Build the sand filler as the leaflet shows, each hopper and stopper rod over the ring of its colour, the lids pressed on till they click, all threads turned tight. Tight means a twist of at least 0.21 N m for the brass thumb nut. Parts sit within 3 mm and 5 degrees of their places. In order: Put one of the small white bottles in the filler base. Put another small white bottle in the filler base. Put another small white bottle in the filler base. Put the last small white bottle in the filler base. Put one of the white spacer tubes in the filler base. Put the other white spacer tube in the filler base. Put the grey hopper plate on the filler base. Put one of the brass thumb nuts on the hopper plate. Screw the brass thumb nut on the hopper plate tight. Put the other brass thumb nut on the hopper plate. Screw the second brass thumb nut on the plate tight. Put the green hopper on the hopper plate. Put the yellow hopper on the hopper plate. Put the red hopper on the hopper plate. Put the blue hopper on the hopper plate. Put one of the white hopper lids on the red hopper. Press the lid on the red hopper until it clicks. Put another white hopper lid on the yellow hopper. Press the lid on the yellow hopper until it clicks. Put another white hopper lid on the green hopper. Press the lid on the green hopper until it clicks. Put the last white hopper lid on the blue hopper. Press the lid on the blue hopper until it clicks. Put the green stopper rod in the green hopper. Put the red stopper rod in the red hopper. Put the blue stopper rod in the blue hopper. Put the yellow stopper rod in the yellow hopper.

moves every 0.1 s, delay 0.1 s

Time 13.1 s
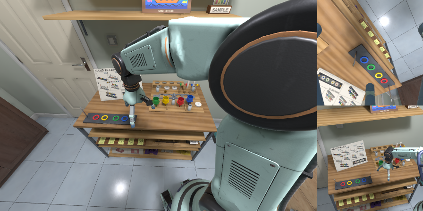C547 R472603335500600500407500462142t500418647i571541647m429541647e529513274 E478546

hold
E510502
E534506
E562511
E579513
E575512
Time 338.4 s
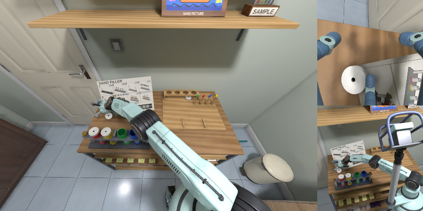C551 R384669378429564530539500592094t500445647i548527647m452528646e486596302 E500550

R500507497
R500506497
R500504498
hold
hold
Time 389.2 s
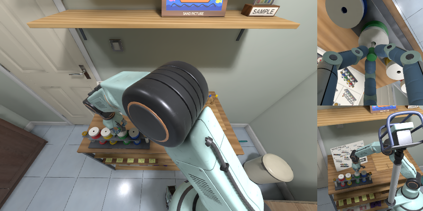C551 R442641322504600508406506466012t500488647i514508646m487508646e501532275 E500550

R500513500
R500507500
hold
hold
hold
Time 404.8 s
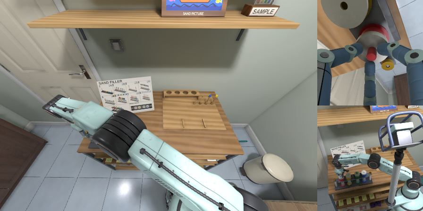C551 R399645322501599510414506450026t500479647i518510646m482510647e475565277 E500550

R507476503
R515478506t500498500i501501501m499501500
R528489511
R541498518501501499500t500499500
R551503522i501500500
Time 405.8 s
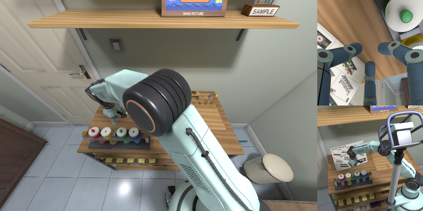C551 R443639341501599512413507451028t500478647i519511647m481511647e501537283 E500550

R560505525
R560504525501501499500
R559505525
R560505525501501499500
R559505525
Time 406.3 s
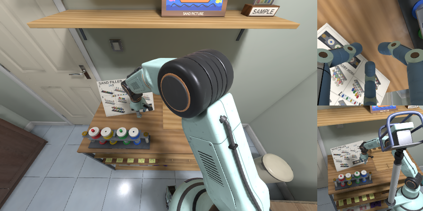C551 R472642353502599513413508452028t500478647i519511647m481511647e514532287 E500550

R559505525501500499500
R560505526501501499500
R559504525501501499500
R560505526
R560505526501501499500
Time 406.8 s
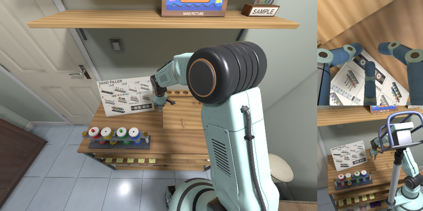C551 R505644367503599515412509453028t500478647i519511647m481511647e529530292 E500550

R558505525502501499500
R559504525
R559505525501501498500
R560505526
R559505525501500499500
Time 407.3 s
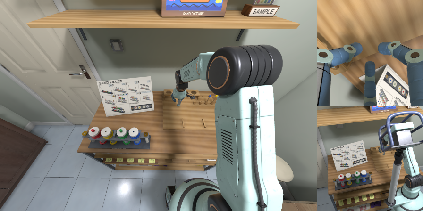C551 R538647381504599516412511455028t500478647i519511647m481511647e543533300 E500550

R558505525
R559505525502501499500
R559505525
R560504526
R560505526501501499500
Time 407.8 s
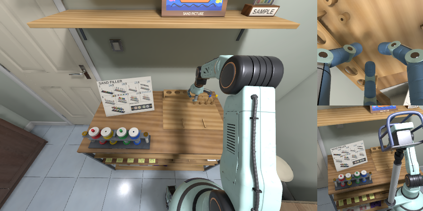C551 R573650396505598517411512455028t500478647i519511647m481511647e560545310 E500550

R560505526502501499500
R560505526
R556504524
R551504522501501499500
R539503517
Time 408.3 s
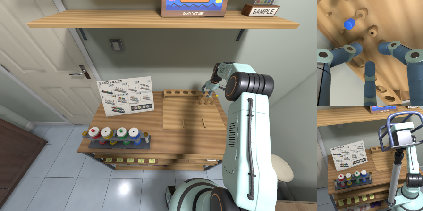C551 R602652408506598518411513456028t500478647i519511647m481511647e573560316 E500550

R526502511
R513501506502500499500
hold
hold
hold
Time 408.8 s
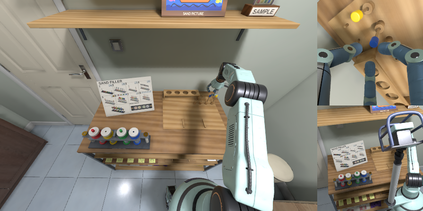C551 R611653412507598520411515457028t500478647i519511647m481511647e580571319 E500550

R500506501
R500513501499500500500
R500516500
R500516500
R500515500
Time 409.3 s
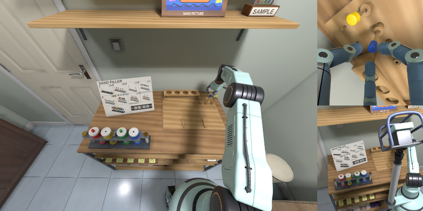C551 R611659412507598519411515457028t500478647i519511647m481511647e580574320 E500550

R500512500
R500506500
hold
hold
Rt500505500i495497500m504498500
hold
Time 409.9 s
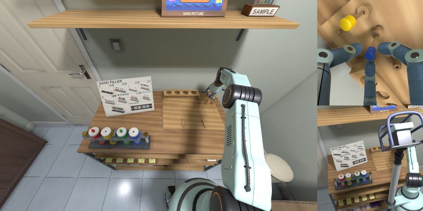C551 R611663412507598519411515457028t500478647i519511647m481511647e580577321 E500550

Rt500505500m504497500
Rt500505500i495497500m505497500
Rt500505500i495497500m505497500
Rt500505500i495497500m505498500
R500501500t500501499i498499499m502499499
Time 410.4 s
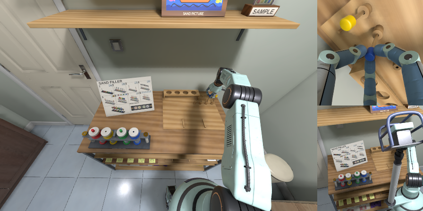C551 R611663412507598519411515457014t500486647i513507647m487508647e580577321 E500550

Rt500504497i494497496m506497496
Ri493496496m506496496
Ri494497497
hold
Rm506497497
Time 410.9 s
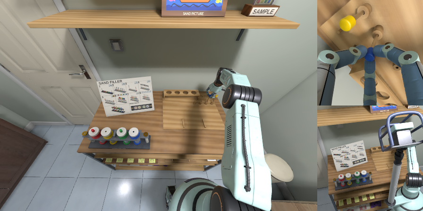C551 R611663412507598519411515457012t500486646i512507647m487507646e580577321 E500550

hold
R500494500
R500485500
R500474500
R499465500
R495466497
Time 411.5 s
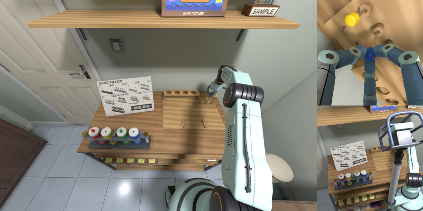C551 R611657412507598519411515457012t500486646i512507647m487507646e580574320 E500550

R488474493
R477484486
R465489478
R455489472
R449488469
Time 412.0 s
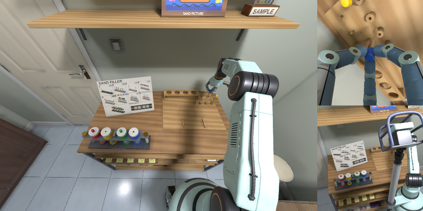C551 R599644405507598520411515457012t500486646i512507647m487507646e571551312 E500550

R446488467
R446489467
R447489467
R446488467
R445488467
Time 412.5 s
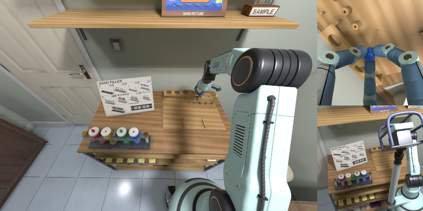C551 R573638389507598520411516457012t500486646i512507647m487507646e559534301 E500550

R446489467
R446489467
R446488467
R445488467
R446489468
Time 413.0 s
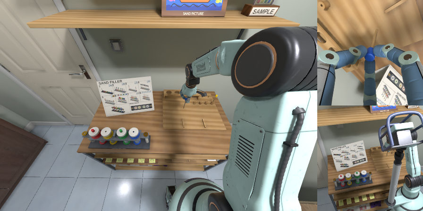C551 R543631371507598520411516457012t500486646i512507647m487507646e547522286 E500550

R447489469
R447488469
R446488468i495496497
R447489468
R446489468
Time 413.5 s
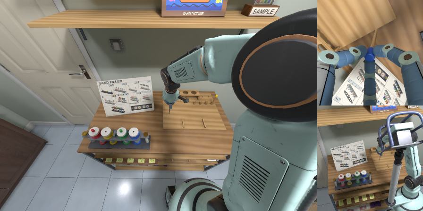C551 R511624352507598520411515457012t500486646i512506647m487507646e536515271 E500550

R447488468
R447488468
R445488468
R446489469
R447489469
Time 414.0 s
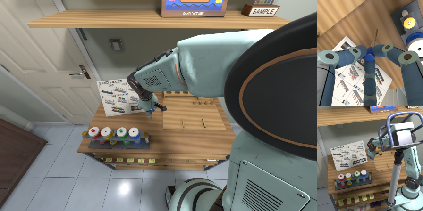C551 R484619336507598520411515457012t500486646i512506647m487507646e530514266 E500550

R451489471
R459492476
R472499484
R485508492
R494510497
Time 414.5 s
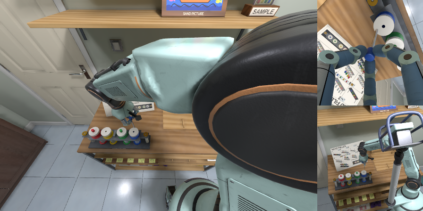C551 R461614322507598520411515457012t500486646i512506647m487507646e521516263 E500550

hold
R500501500
hold
hold
R501503500499501500500
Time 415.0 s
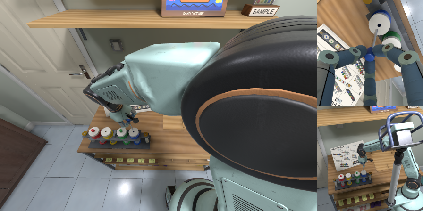C551 R459617321507598519411515457012t500486646i512506647m487507646e520517264 E500550

R501507500498501501500
R502508500498500501500
R502507500498499500500
hold
R500501500499500500500
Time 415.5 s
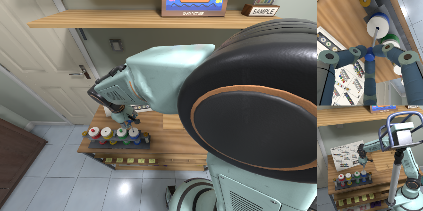C551 R460620321506598516411513456012t500486646i512506647m487507646e519518265 E500550

hold
Rt500503499i494497497m505497498
hold
R499501500
R499502500
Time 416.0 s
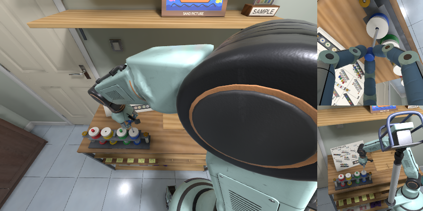C551 R460620321506599516411512457012t500486646i512506647m487507647e519518265 E500550

R500504500
R500506500
R500507500
R500506500
R500504500
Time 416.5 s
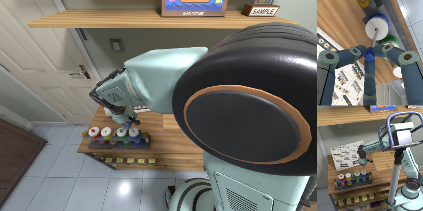C551 R460623321506599516411512456012t500486646i512506647m487507647e518518266 E500550

hold
R500500500
hold
R500501500
R500511500
R500522500
R500529500
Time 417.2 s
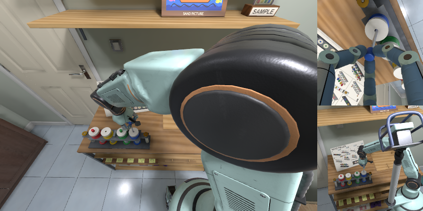C551 R460626321506599516411512456012t500486646i512506647m487507647e517519267 E500550

R500532500
R500530500
R500524500
R499520500
R499517500
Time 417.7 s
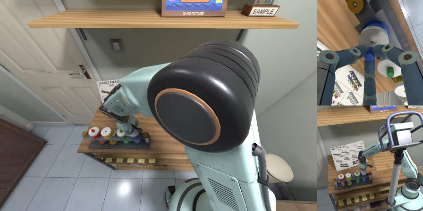C551 R460641321506599516411513456012t500486646i512506647m487507647e511524271 E500550

R500510500
hold
hold
hold
Rt500503499i496498498m504497498
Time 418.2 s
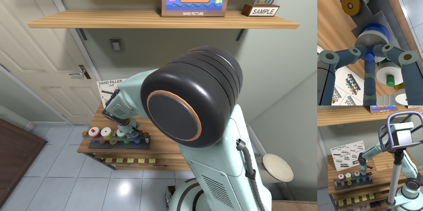C551 R460646321506599516411512456012t500486646i512506647m487507647e509526273 E500550

Rt500501499i499499499m501499499
Rt500499500i501501500m499501500
Rt500497500i503502500m497502500
Rt500495500i504503500m496503500
Rt500495500i505503500m496503500
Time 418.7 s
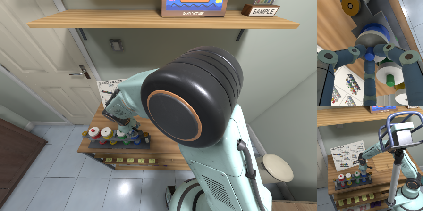C551 R460646321506599516411512456017t500484646i514508647m485508647e509526273 E500550

hold
hold
hold
hold
R500490500
R501480500
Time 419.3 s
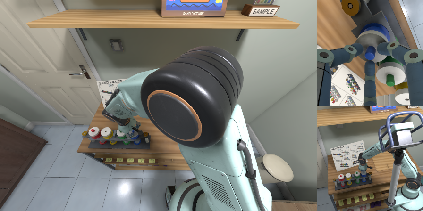C551 R460646321506599516411512456026t500479646i518510647m482510647e509526273 E500550

R506475502
R513478506500501500500t500498500i501501500m499501500
R525488514
R538499522501501499500
R548505528501502499500
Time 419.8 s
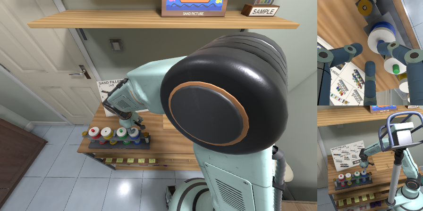C551 R466636324506599516410512457028t500478646i519511647m481511647e516521271 E500550

R554507530501502499500
R557507531501502498500
R557506532502501498500
R557506532502501498500
R558507532502502498500
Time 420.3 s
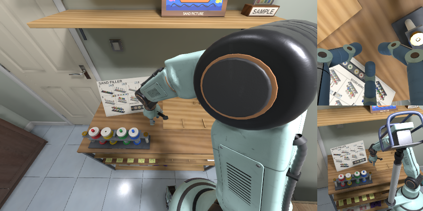C551 R494639340508598517410515460029t500477646i519511647m481511647e528519276 E500550

R557507531501502498500
R556507532501502498500
R557507533502502498500
R558507533
R558507532501501498500
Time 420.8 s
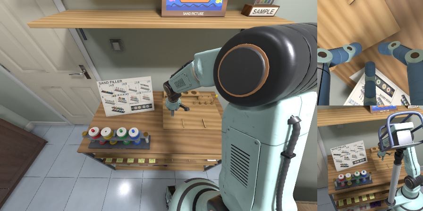C551 R526643357511598519409517463029t500477646i519511647m481511647e538522284 E500550

R556506532502502498500
R555506532502502498500
R557507532502502498500
R557507533501502498500
R556507533501502498500
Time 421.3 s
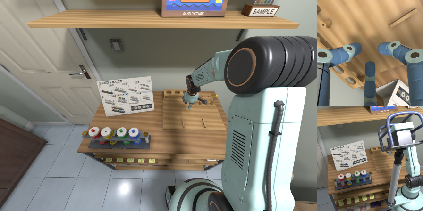C551 R557646374514597520408520466029t500477646i519511647m481511647e550528295 E500550

R556507532502502498500
R556506532
R557506533502501498500
R557507533502502498500
R557507532501502498500
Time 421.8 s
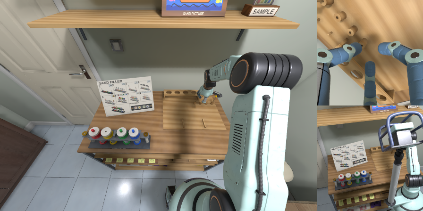C551 R588650391517596521408523469029t500477646i519511647m481511647e564541306 E500550

R557507532501502498500
R553507531502501498500
R548506528502501498500
R537504521
R523503514501501499500
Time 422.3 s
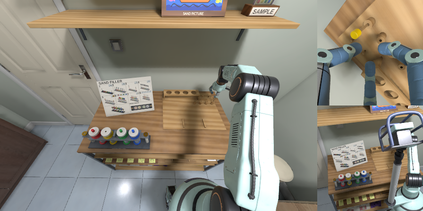C551 R618653408520595522407526472029t500477646i519511647m481511647e578563316 E500550

R512502508
hold
hold
R499499500
hold
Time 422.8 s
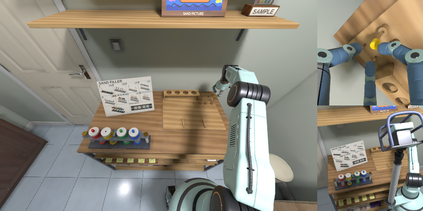C551 R625654412521595523407527473029t500477646i519511647m481511647e582572319 E500550

hold
R500506501
R501512501
R501516501
R501516500
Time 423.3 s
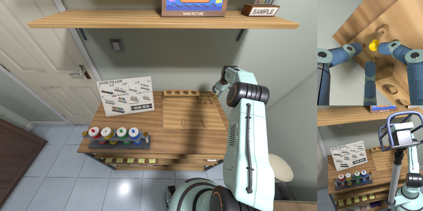C551 R625657412521595523407527473029t500477646i519511647m481511647e582573319 E500550

R500514500
R500510500
R500506500
hold
hold
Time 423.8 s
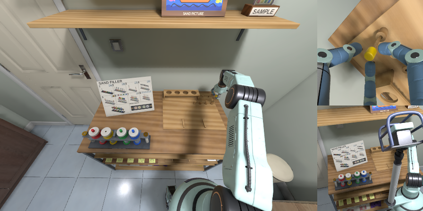C551 R625663412521595523407527473029t500477646i519511647m481511647e582577320 E500550

Rt500505500i495497500m505497500
hold
hold
Rt500505500i495497500m505497500
Ri495497500m505497500
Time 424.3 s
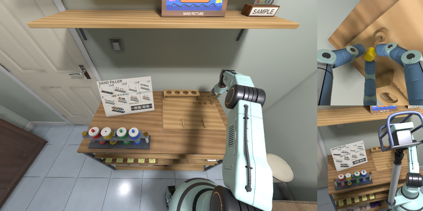C551 R625663412521595523407527473019t500482646i515509647m485509647e582577320 E500550

Rt500505500i495497500m505497500
Rt500501499i498499498m503498498
Rt500504498i494497496m507496496
hold
Rm506497497
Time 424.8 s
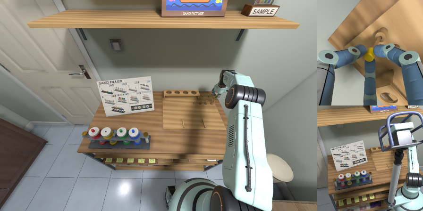C551 R625663412521595523407527473013t500485646i512507647m488507647e582577320 E500550

hold
hold
R500493500t500504498
R500485500
R500475500
R500469500
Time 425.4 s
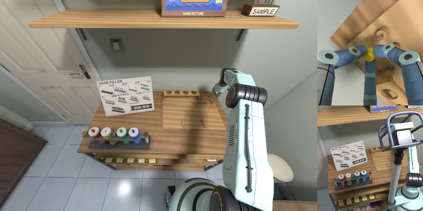C551 R625659412521595523407527473013t500485646i512507646m488507647e582575319 E500550

R500465499
R500466499
R500473500
R500480500
R500490500
